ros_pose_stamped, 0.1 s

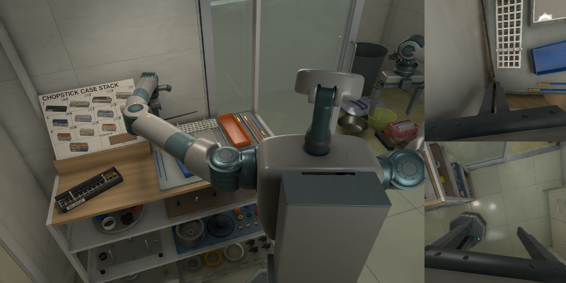R 469 -378 278, 0 0 -100, 0 -100 0, 128. L 709 647 94, 17 8 -98, -89 -42 -18, 6. Base. Camera -570 186 951, 78 11 -61, 8 -99 -7
right_pose: {position: {x: 0.4690, y: -0.3779, z: 0.2780}, orientation: {x: -1.000, y: 0.000, z: 0.001, w: 0.000}}
right_gripper: {position: 0.1280}
left_pose: {position: {x: 0.7094, y: 0.6468, z: 0.0937}, orientation: {x: -0.842, y: 0.532, z: -0.050, w: 0.077}}
left_gripper: {position: 0.0058}
base: {forward: 0.0000, left: 0.0000, turn_left: 0.000}

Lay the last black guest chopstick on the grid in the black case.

right_pose: {position: {x: 0.4691, y: -0.3776, z: 0.2780}, orientation: {x: -1.000, y: 0.000, z: 0.000, w: 0.000}}
left_pose: {position: {x: 0.6780, y: 0.6343, z: 0.1084}, orientation: {x: -0.842, y: 0.532, z: -0.048, w: 0.075}}
left_gripper: {position: 0.0001}
base: {forward: -0.0001, left: 0.0001, turn_left: 0.000}
